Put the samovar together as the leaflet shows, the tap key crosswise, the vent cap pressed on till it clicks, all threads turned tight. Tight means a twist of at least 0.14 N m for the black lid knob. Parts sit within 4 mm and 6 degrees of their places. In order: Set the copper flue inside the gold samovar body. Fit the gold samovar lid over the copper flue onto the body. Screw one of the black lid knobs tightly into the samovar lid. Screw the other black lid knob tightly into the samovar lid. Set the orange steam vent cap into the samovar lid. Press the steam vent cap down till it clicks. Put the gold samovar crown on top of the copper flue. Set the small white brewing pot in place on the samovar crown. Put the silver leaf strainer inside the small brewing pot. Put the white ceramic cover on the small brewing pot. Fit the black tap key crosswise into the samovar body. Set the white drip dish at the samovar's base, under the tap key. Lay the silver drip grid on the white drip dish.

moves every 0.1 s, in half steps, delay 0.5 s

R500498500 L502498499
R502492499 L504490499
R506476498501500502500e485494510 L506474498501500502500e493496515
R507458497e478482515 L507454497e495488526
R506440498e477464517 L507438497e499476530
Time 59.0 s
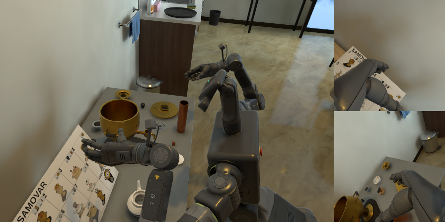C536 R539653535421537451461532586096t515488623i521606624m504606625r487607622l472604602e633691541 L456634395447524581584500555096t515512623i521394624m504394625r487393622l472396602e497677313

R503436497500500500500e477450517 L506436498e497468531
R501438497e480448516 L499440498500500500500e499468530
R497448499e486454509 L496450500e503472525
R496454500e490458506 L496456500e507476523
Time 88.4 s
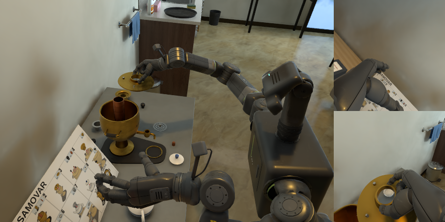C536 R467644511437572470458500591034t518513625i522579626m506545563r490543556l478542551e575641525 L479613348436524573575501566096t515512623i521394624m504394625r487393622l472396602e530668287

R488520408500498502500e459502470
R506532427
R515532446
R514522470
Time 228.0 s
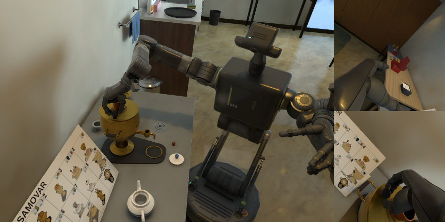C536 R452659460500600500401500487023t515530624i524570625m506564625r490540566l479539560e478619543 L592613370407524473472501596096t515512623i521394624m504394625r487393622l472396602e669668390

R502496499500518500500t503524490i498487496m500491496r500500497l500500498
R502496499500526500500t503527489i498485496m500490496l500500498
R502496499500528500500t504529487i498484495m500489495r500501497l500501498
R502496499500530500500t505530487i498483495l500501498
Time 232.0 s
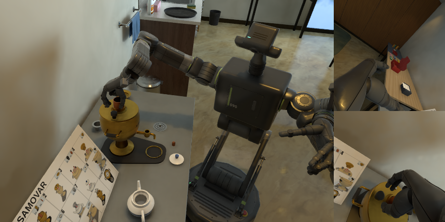C536 R452648460500600500403500524038t515520624i524573625m506573625r490540566l479539560e479611532 L592613370407524473472501596096t515512623i521394624m504394625r487393622l472396602e669668390

hold
R501518502
R502538503
R501546504e495512504
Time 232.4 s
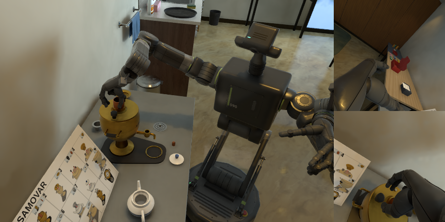C536 R451648459500600500403500524038t515520624i524573625m506573625r490540566l479539560e479610531 L592613370407524473472501596096t515512623i521394624m504394625r487393622l472396602e669668390

R501538502
R501526502
R501520502
hold
R501502502
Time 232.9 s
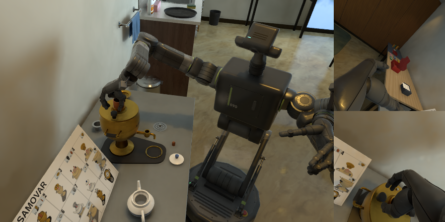C536 R451654459500600500403500524038t515520624i524573625m506573625r490540566l479539560e478612532 L592613370407524473472501596096t515512623i521394624m504394625r487393622l472396602e669668390

hold
Rt500504500i500496500m500496500
hold
Ri500495500m500496500
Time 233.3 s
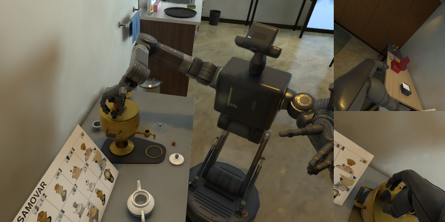C536 R450658459500600500403500524038t515520624i524573625m506573625r490540566l479539560e478614532 L592613370407524473472501596096t515512623i521394624m504394625r487393622l472396602e669668390

Rt500503500i500495500m500496500
Rm500496500
Rt500503500i500495500m500496500
Rt500500501i500495500m500496500
Rt500498500i500495500m500496500
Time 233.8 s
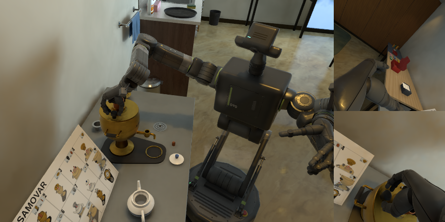C536 R451658459500600500403500524031t515524624i524569625m506569625r490540566l479539560e478614532 L592613370407524473472501596096t515512623i521394624m504394625r487393622l472396602e669668390

Ri499500500m500496500
Rm500496501
Rt500501500i499499500m500501500
Rt501506499i500496499m500499499r500500499l500500499
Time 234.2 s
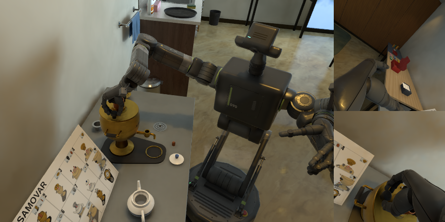C536 R451658459500600500403500524025t515525624i524564625m506565625r490540566l479539560e478614532 L592613370407524473472501596096t515512623i521394624m504394625r487393622l472396602e669668390

Rt501509499i500494499m500498498r500500497l500500497
Rt501507499i500495499l501500497
R504496502t501507499m500497499r500500497
R506496501t501508498i499494498r500500497l501501497
R508498501500496500500m500496499
R511498501t501510498i499493498m500495499r500500497
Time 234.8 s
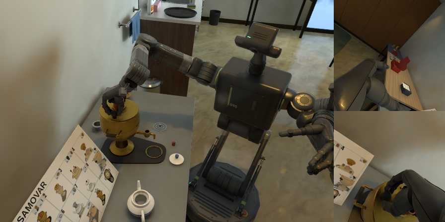C536 R450658459500600500403500524023t515525624i524563625m506562625r490540565l479539559e478614532 L592613370407524473472501596096t515512623i521394624m504394625r487393622l472396602e669668390

R510496503500496500500r500500497l500500498
Rl500500498
Rt500505499i499496499m500497499r500500499l500500499
Rt500499500i500499500m500500499r500500502l500500501
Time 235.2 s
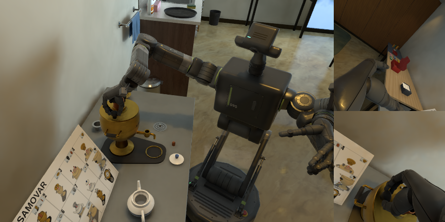C536 R451658459500600500403500523022t515526624i524562626m506562625r490540561l479540555e478614533 L592613370407524473472501596096t515512623i521394624m504394625r487393622l472396602e669668390

Rt500498500i500501500m500501500r500500502
Rt500498500i500501500m500501500
R503498500t500497500i499502500m500502500
Rt500497500i499502500m500503500
Rt500494500i499509499m500510499r500500502l500500502
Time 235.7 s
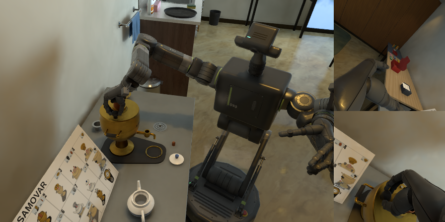C536 R452658459500600500402500522023t515526624i524563626m507563626r490540559l479540553e478614533 L592613370407524473472501596096t515512623i521394624m504394625r487393622l472396602e669668390

Rt500497500l500500503
Rt500499500i500506499m500506500r500500502
Rr500500502
R501492502r500500502l500500502
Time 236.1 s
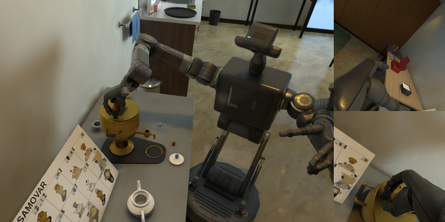C536 R452658459500600500402500522028t515523624i524566626m507565626r490540561l479540554e478614533 L592613370407524473472501596096t515512623i521394624m504394625r487393622l472396602e669668390

R501480502
R501462502r500500502
R501442502
R503426500r500501501l501499501
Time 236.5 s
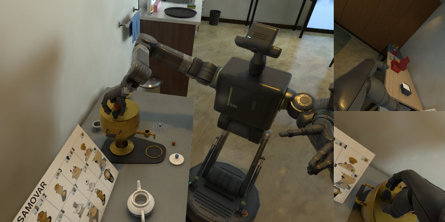C536 R452658459500600500402500522039t515520624i524574625m507574625r491540563l478540557e478614533 L592613370407524473472501596096t515512623i521394624m504394625r487393622l472396602e669668390

R503412500e515464493
R504426502
R502456503
R501486502
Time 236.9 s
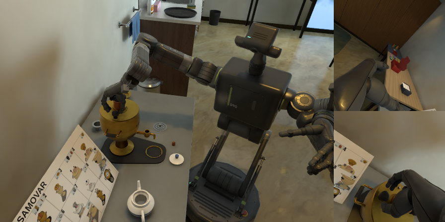C536 R452653459500600500402500522038t515520624i524574625m507574625r491540565l478540559e478612533 L592613370407524473472501596096t515512623i521394624m504394625r487393622l472396602e669668390

hold
hold
hold
hold
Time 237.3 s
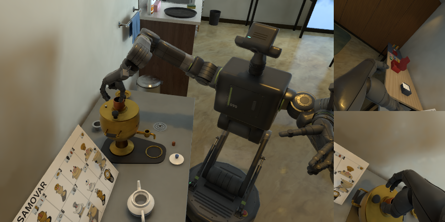C536 R452640459500600500402500522038t515520624i524574625m507574625r491540566l479539560e481607532 L593613370407524473472501596096t515512623i521394624m504394625r487393622l472396602e669668390

B501501498
B503504492
B505508483
B508513473
B512518464
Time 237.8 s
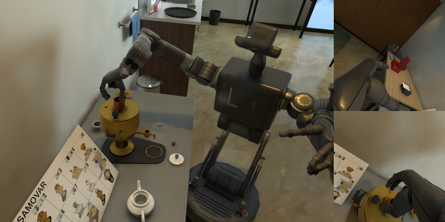C536 R452640459500600500402500522038t515520624i524574625m507574625r491540566l479539560e481607531 L592613370407524473472501596096t515512623i521394624m504394625r487393622l472396602e669668390

R504496499 B515522455
B518525447
B520529439
B522531434
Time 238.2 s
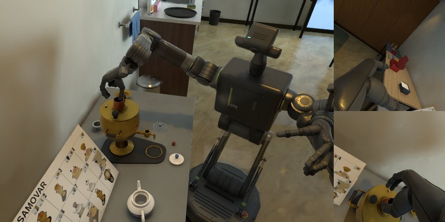C536 R451640463501600500403501526038t515520624i524574625m507574625r491540566l479539560e483607534 L588613368406524477476501597096t515512623i521394624m504394625r487393622l472396602e665668385

B524534428
B527536422
B528538419
B528539417
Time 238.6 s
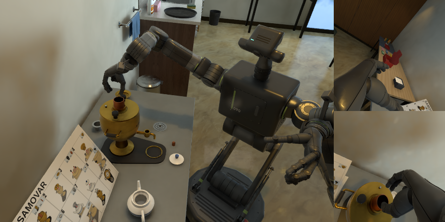C536 R451640475500600500408500540038t515520624i524574625m507574625r491540566l479539560e493607540 L572613361403524491491501600096t515512623i521394624m504394625r487393622l472396602e651668366

B529539416
B530540413
B530540414
B529539416
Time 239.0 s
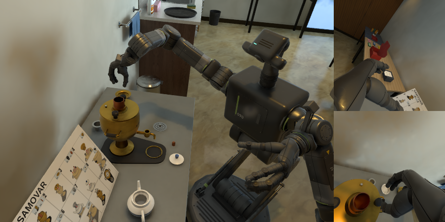C536 R454639493500600500419500559038t515520624i524574625m507574625r491540566l479539560e509607547 L547613355404524512513501599096t515512623i521394624m504394625r487393622l472396602e625668343

B528537420
B526536422
B524534427
B523532431
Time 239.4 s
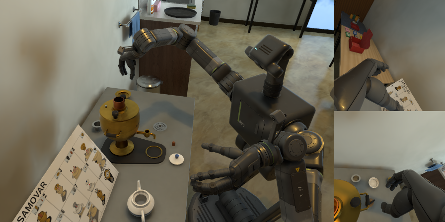C536 R462640512500600500436500577038t515520624i524574625m507574625r491540566l479539560e529607551 L518613355410524536537501593096t515512623i521394624m504394625r487393622l472396602e591668324

B521529438
B518526446
B515523454
B512518462
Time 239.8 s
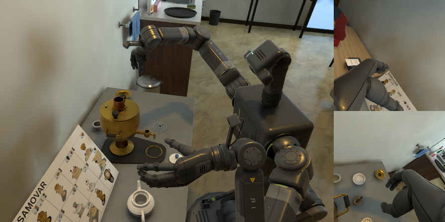C536 R473640526500600500455500589038t515520624i524574625m507574625r491540566l479539560e547607550 L492613361420524555557501582096t515512623i521394624m504394625r487393622l472396602e557668315

B509514471
B507510480
B503505490
hold
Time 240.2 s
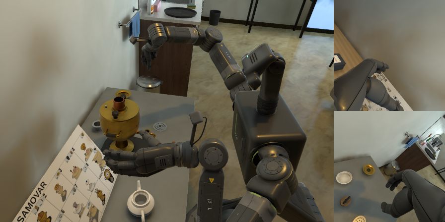C536 R482640535500600500470500595038t515520624i524574625m507574625r491540566l479539560e559607547 L475613369430524567569500572096t515512623i521394624m504394625r487393622l472396602e531668313

hold
hold
hold
hold
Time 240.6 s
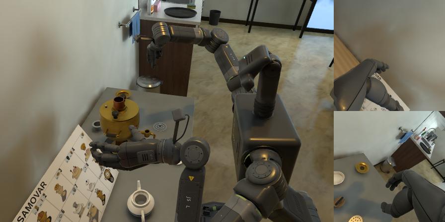C536 R487639538500600500476500597038t515520624i524574625m507574625r491540566l479539560e564607545 L469613373434524572574501567096t515512623i521394624m504394625r487393622l472396602e521668313

hold
Rt500496501i499505502m499495497
Rt500486502i497516502m498480485
Rt500475501i494524501m499473468
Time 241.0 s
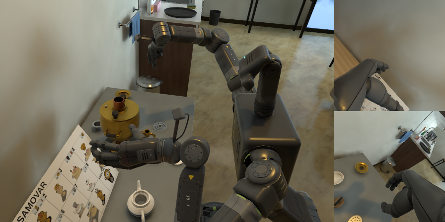C536 R487640539500600500476500597038t515520624i524574625m507574625r491540566l479539560e564607545 L469613373434524572574501567096t515512623i521394624m504394625r487393622l472396602e521668313

Rt500473498i493525497m501477456
Rt500481497i494517496m501489468
Rm501497484
Rm500499494
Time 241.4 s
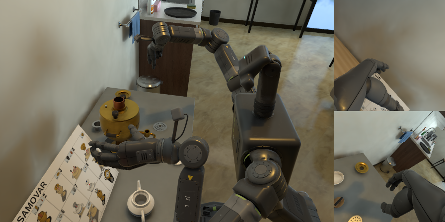C536 R487640539500600500476500597043t515516625i523580627m506566621r491540566l479539560e564607545 L469613373434524572574501567096t515512623i521394624m504394625r487393622l472396602e521668313

Rm500500496
hold
hold
hold
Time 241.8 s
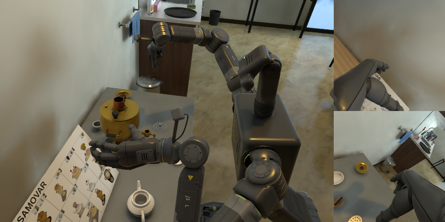C536 R487640539500600500476500597069t515489623i515603625m506543578r491540566l479539560e564607545 L469613373434524572574501567096t515512623i521394624m504394625r487393622l472396602e521668313

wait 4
R498500500500498502500t500503501i500499500
R481514506497486507500t500510501i500494501
R460530512497472513500t500515501i500489501
R446544517493464516500i500490500
R444550518493462518500t500510500i500494499
R448554515491462518500t500511500i500493499
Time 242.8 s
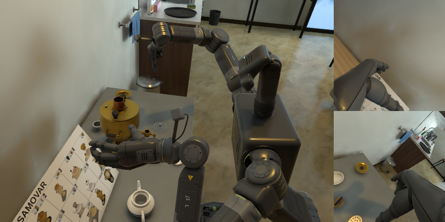C536 R487640539500600500476500597071t515488623i515604624m506543575r491540566l479539560e564607545 L469613373434524572574501567096t515512623i521394624m504394625r487393622l472396602e521668313

R451558510491462518500t500514500i500490500
R458562505489462517500t500512500i500489500e518538519
R463568499489462517500t500503500i500489500
R476572491487462515500t500502500i500496500m500500499l500500499
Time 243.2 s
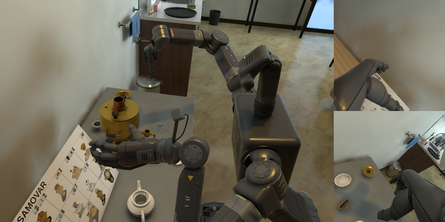C536 R479646541493600496460501592049t515503624i515591626m506543575r491540566l479539560e565613548 L469613373434524572574501567096t515512623i521394624m504394625r487393622l472396602e521668313

R490576480487462515500t500499500l500501500
R506572470486462513500t500503500i500498500l500501500
R519568461486462513500i500495499
R532562455484462511500t501507499i501489499m500500498r499500498l500500498
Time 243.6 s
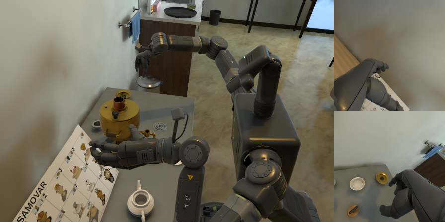C536 R469657542485598487438501579030t515517625i515580626m506543575r491540566l479539560e568620552 L469613373434524572574501567096t515512623i521394624m504394625r487393622l472396602e521668313

R539560453484462511500t500502500i500498500m500500501r499500500l500499500
R543554452484462509500t500499500i499502501m500500501
R547552450483462508500t500498500i499505500
R549548449481462506500r500500501
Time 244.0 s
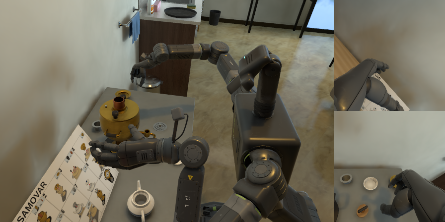C536 R467672538482595475421501561027t515518625i515576626m506543574r491541566l479540560e574629555 L469613373434524572574501567096t515512623i521394624m504394625r487393622l472396602e521668313

R553546448481462506500
R555546450480460504500
R557544450482460504500
R557544451482462502500
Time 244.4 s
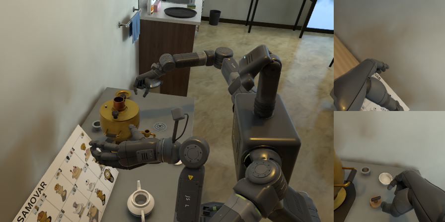C536 R474683529483591461408500539023t515520624i515573626m506543574r490540565l479539559e582636558 L469613373434524572574501567096t515512623i521394624m504394625r487393622l472396602e521668313

R559544451482462502500
R562546453482462500500
R566546454481460498500
R569546457481462498500
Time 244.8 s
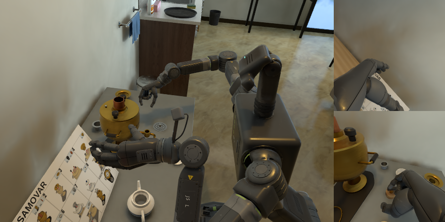C536 R484692519492584447401500515024t515520624i515574625m506543574r490540566l479539560e588641558 L469613373434524572574501567096t515512623i521394624m504394625r487393622l472396602e521668313

R568544462481462498500
R570544465483462495500
R565542470485464495500
R545526481489476496500
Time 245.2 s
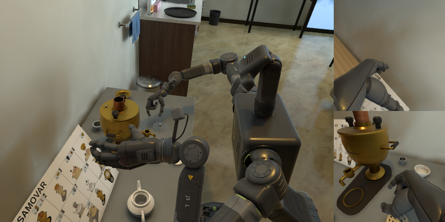C536 R496701509506578437400500491024t515520624i515575625m506543574r490540566l479539560e590643558 L469613373434524572574501567096t515512623i521394624m504394625r487393622l472396602e521668313

R521510492
hold
hold
hold
